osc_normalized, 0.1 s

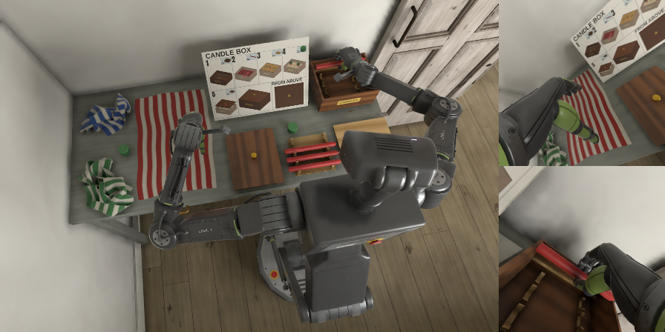R 699 -225 930, 40 0 -92, 91 7 40, 15, tips 16 31 124, 21 62 125, 4 61 125, -13 60 122, -28 59 109. L 371 392 1102, 0 0 -100, -100 0 0, 96, tips 15 12 123, 21 -106 124, 4 -106 125, -13 -107 122, -28 -104 102. Base. Camera -136 302 2052, 36 -5 -93, -18 -98 -2

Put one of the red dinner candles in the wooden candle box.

[0.005, 0.002, -0.066, 0.000, 0.000, 0.000, 0.99, 0.000, 0.000, 0.000, 0.000, 0.000, 0.000, 0.000, 0.000, 0.000, 0.000, 0.000, 0.000, 0.000, 0.000, 0.000, 0.000, 0.000, 0.000, 0.000, 0.000, 0.000, -1.00, 0.000, 0.000, 0.000, 0.000, 0.000, 0.000, 0.000, 0.000, 0.000, 0.000, 0.000, 0.000, 0.000, 0.000, 0.000, 0.000, 0.000, 0.000]
